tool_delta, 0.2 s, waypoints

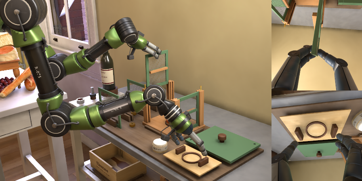R 163 602 1056, 35 90 26, -61 0 79, 103, tips 0 -61 146, 12 60 146, -12 59 147. L 69 356 1440, 70 60 39, -52 5 85, 0, tips 0 9 144, 12 -7 146, -12 -8 146. Base. Camera 688, -2 34 94, 100 6 0

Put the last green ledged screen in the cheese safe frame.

R501499500500499500523t500488500i500512501m500512500 L521501517499499499500t500478488i500518491m500519490 B500500500
